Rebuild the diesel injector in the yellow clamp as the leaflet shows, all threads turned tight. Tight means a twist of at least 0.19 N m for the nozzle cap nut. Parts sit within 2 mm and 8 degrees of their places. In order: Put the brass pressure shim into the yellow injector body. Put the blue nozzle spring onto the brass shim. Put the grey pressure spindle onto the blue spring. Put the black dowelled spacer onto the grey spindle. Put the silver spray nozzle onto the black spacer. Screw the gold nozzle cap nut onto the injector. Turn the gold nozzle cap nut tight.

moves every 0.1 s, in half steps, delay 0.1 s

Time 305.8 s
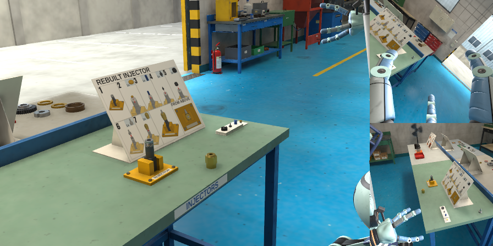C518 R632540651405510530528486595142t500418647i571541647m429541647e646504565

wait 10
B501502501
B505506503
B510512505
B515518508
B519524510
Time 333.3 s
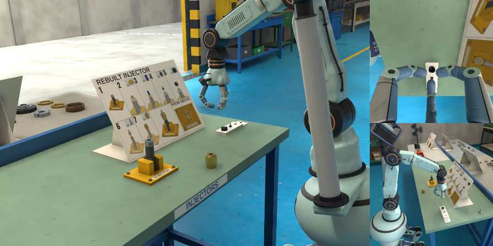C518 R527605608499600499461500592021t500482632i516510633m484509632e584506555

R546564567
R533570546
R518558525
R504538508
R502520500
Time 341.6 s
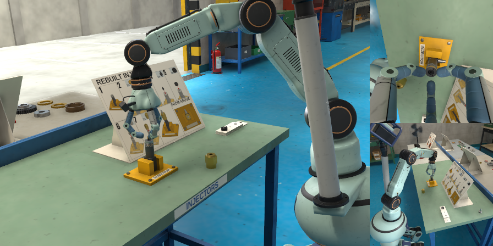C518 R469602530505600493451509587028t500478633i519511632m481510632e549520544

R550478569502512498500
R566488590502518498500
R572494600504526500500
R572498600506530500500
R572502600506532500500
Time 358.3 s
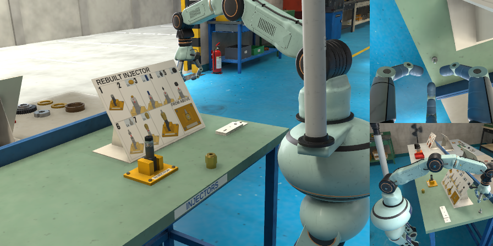C518 R496597680501600499400501495036t500474632i523513632m478513633e546519612

R469604510
R480578505502502500500
R490552503
R496522502
hold
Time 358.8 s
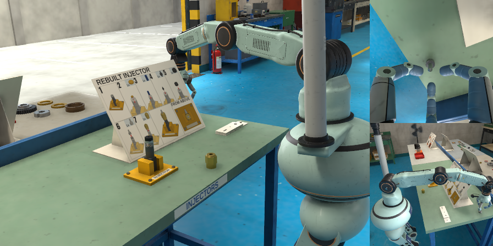C518 R489620683501600499400501501036t500474632i523513632m478513633e541542616

hold
hold
R502516500500500502500
R504532500
R504544500
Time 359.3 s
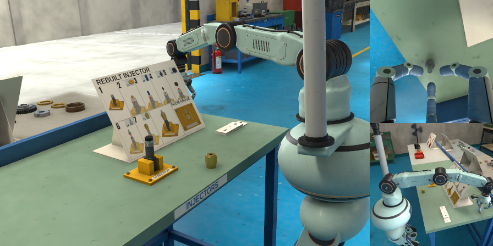C518 R489622683500600500400500501036t500474632i523513632m478513633e541542616

R502548500
R502538500
R500522500
R500510500
hold
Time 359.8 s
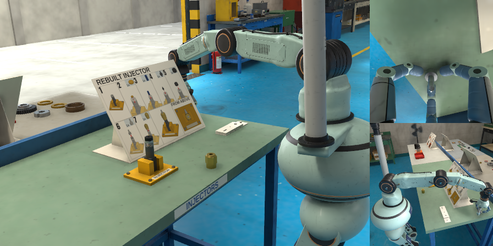C518 R490632683500600500400500501036t500474632i523513632m478513633e541548616

hold
Rt500506500i496497500m504497500
hold
Ri496498500m504497500
Rt500503500i496498500m505498500
Ri496498500m505498500
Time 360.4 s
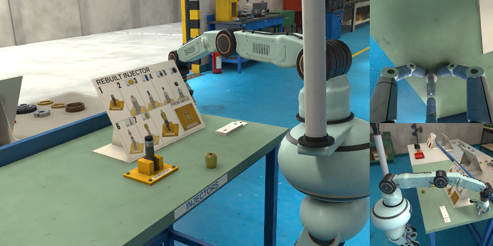C518 R490633683500600500400500501026t500480632i519511633m481510633e541548616

Rt500503500i496498500m505498500
Rt500499499i499500499m501499499
Rt500501498i497498497m503498497
Rt500503497i494496495m506497495
Rt500505498i493496496m507496496
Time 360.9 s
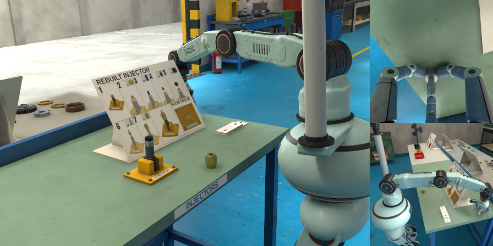C518 R490633683500600500400500501021t500480632i517509632m485508632e541548616

hold
Rt500504498
hold
hold
R500486500
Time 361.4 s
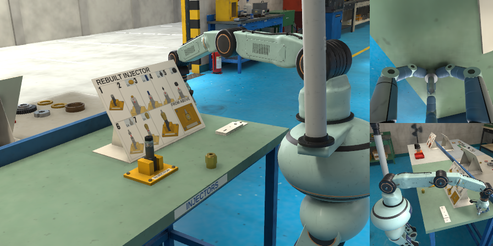C518 R490633683500600500400500501020t500481632i516509632m485508632e541548616

R500470500
R506450498500502500500
R513434491498506500500
R529412476490514501500
R546404461482524501500
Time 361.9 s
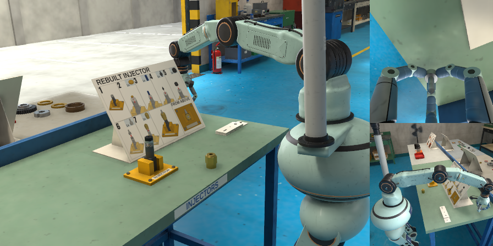C518 R492620681499600498400499504020t500481632i516509632m485508632e542538616

R561412446474536502500
R572422433464546502500
R575438423458550501500
R577448415454554499500
R573456407452556495500
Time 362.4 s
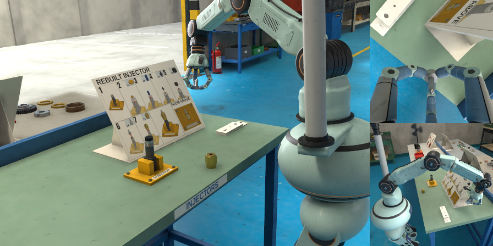C518 R509600663491596472409504542020t500481632i516509632m485508632e554510612

R562462402450552495500
R547468391445550493500
R527474384445544491500
R497480384445536491500
R475482385445530489500i495496497
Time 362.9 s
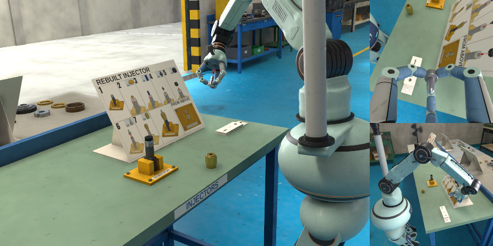C518 R520590633475575439437535569020t500481632i516509632m485508632e565495607

R455486391447524489500
R441488389447522489500
R433490394449518487500
R432490398451512487500
R434490396455506487500
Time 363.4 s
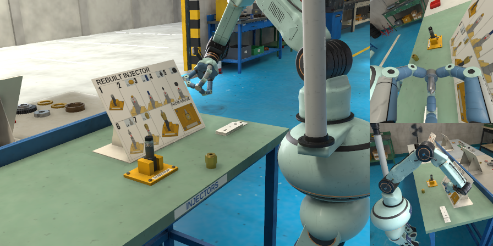C518 R506586603466544417456571555020t500481632i516509632m486508632e559496604

R437488394461500486500
R450488395471492490500
R466490406480488493500
R484492431488490495500
R493494456494494496500
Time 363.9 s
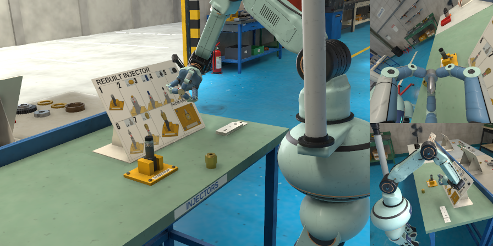C518 R493582576474523406462587532020t500481632i516509632m486508632e546499597

R499496480498496500500
R500500494
Rm505496496
hold
R498500498
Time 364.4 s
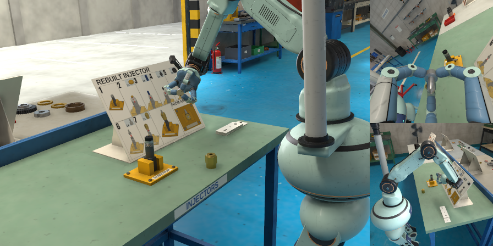C518 R492582572476522405462588529020t500481632i516509632m486508632e544499595

R493498490502496502500
R487498479506490506500
R480496463519478513500
R473494454531468522500
R473494456540462530500
